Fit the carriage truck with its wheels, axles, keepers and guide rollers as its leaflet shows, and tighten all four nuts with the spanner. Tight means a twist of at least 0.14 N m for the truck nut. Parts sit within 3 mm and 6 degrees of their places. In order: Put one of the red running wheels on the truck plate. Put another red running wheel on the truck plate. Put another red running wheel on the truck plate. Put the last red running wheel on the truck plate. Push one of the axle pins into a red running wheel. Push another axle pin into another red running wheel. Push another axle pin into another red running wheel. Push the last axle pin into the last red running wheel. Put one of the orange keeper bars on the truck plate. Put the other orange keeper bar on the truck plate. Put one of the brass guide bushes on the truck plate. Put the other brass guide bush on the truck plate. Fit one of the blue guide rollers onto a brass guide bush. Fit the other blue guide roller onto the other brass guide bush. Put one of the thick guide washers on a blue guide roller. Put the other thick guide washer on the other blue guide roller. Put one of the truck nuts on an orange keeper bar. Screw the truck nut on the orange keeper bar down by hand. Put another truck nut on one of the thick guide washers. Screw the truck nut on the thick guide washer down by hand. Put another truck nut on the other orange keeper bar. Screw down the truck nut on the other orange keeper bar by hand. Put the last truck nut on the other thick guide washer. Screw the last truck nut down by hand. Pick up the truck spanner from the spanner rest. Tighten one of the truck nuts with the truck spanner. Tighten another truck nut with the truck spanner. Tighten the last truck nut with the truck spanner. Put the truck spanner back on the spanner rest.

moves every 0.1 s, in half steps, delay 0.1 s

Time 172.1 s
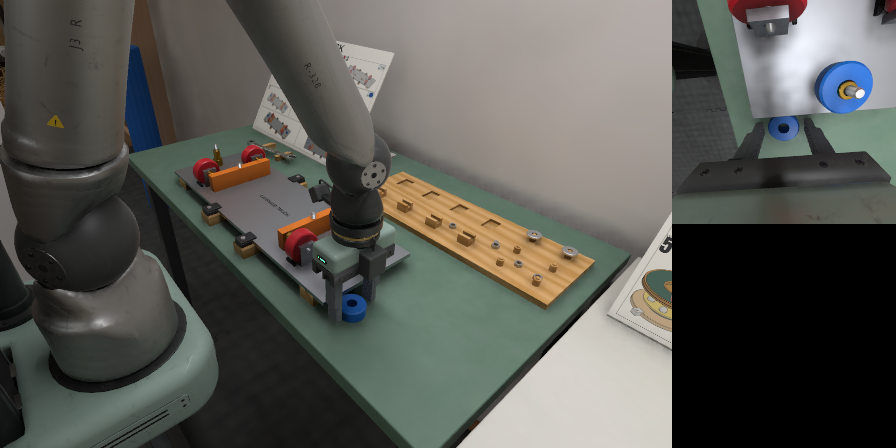C533 R510613362500600500577500564057e465479343

R500502500
hold
R500500500500500500477
hold
hold
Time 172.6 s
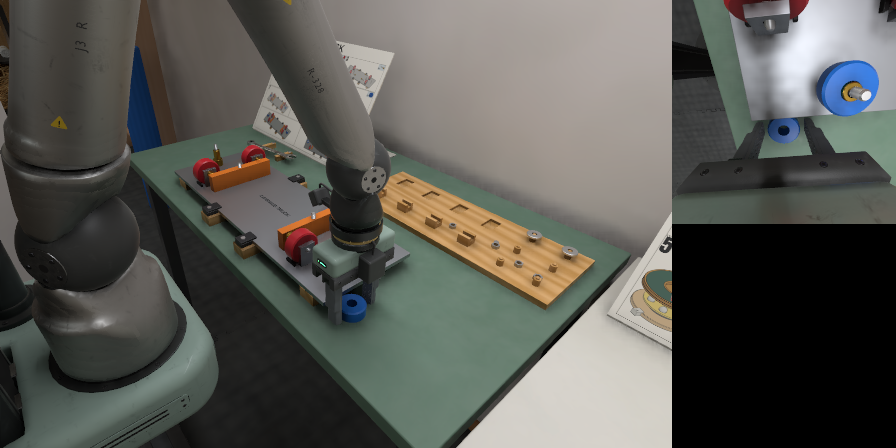C533 R510614362500600500577500564044e465479343

hold
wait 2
R503496497
R506486494
R506464494
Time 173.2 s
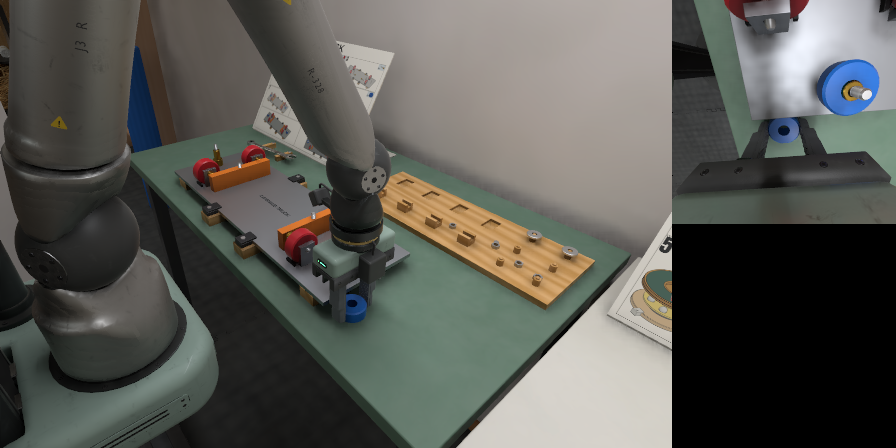C533 R510613362500600500577500564042e464479342

R499444501
R489436517
R478434534
R464440554
